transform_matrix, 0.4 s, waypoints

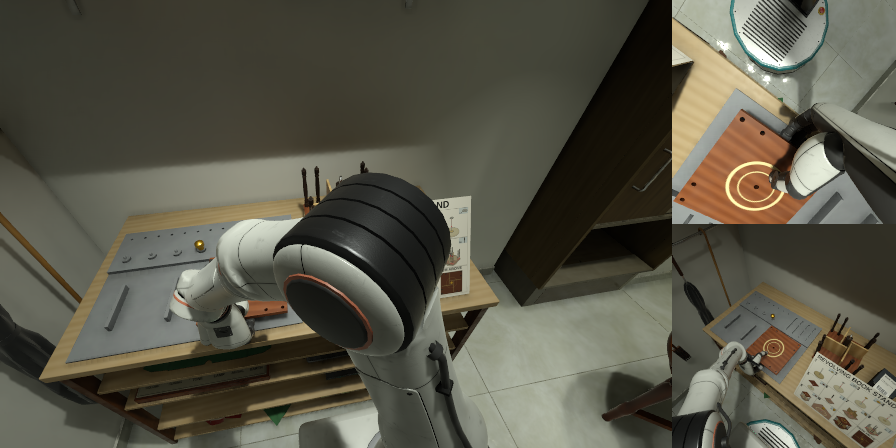R 488 308 876, 82 2 -57, -57 3 -82, 43, tips 21 34 177, 34 99 178, 9 98 178, -14 57 94, -31 56 84. Base. Camera 22 142 1567, 72 -14 -67, -19 -98 0
matrix: 0.002 -0.570 0.822 0.488 -0.999 0.029 0.023 0.308 -0.037 -0.821 -0.569 0.876; gripper: 0.043; thumb: 0.021 0.034 0.177; index: 0.034 0.099 0.178; middle: 0.009 0.098 0.178; ring: -0.014 0.057 0.094; little: -0.031 0.056 0.084
base: 0.000 0.000 0.000

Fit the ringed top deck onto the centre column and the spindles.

matrix: 0.005 -0.423 0.906 0.489 -1.000 -0.007 0.002 0.310 0.005 -0.906 -0.423 0.883; gripper: 0.037; thumb: 0.022 0.039 0.177; index: 0.034 0.100 0.178; middle: 0.009 0.097 0.178; little: -0.030 0.056 0.083
